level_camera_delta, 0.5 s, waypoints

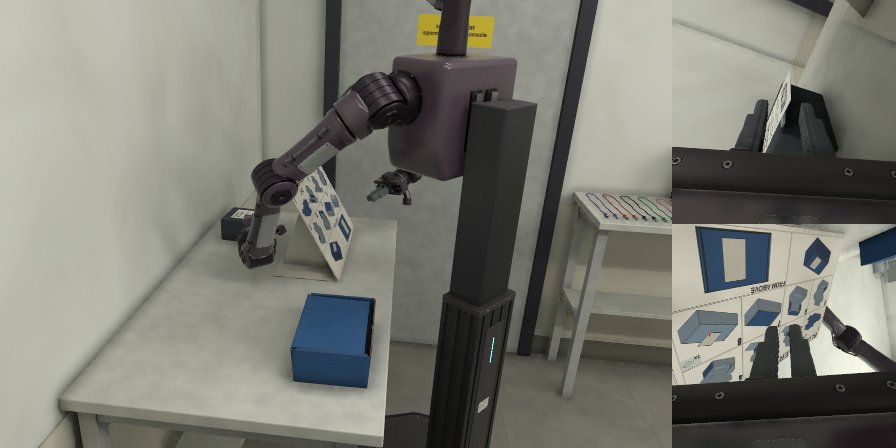R 142 600 1760, -69 25 -68, 65 -19 -74, 10. L -217 659 1654, 3 5 100, 25 97 -5, 30. Base. Camera 742, 1 37 93, 100 -3 0

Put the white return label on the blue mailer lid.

R500500500500500500500 L500506529501499500470 B500500500
